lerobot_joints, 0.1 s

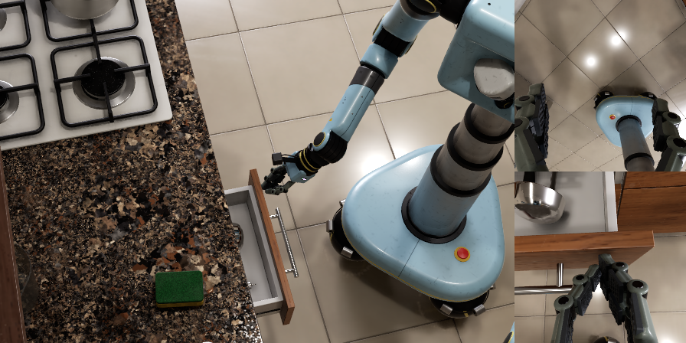R joints -17 10 90 -27 -47 -114, 334 -407 81, 44 -44 -78, -71 -70 -1, 0. L joints 52 0 65 0 -115 0, 614 241 401, 0 0 -100, 0 -100 0, 104. Torso joints 402. Camera 1255 -41 2103, -42 -18 -89, -51 86 6
{"right_j1.pos": -16.9, "right_j2.pos": 10.1, "right_j3.pos": 89.7, "right_j4.pos": -26.7, "right_j5.pos": -46.7, "right_j6.pos": -114.3, "right_grip.pos": 0, "left_j1.pos": 52.4, "left_j2.pos": 0.0, "left_j3.pos": 65.5, "left_j4.pos": 0.0, "left_j5.pos": -114.8, "left_j6.pos": 0.0, "left_grip.pos": 100, "t1.pos": 402.3}

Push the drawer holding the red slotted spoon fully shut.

{"right_j1.pos": -11.9, "right_j2.pos": 12.2, "right_j3.pos": 81.5, "right_j4.pos": -34.3, "right_j5.pos": -40.5, "right_j6.pos": -107.2, "right_grip.pos": 0, "left_j1.pos": 52.5, "left_j2.pos": 0.0, "left_j3.pos": 65.3, "left_j4.pos": 0.0, "left_j5.pos": -114.7, "left_j6.pos": 0.0, "left_grip.pos": 100, "t1.pos": 402.3}
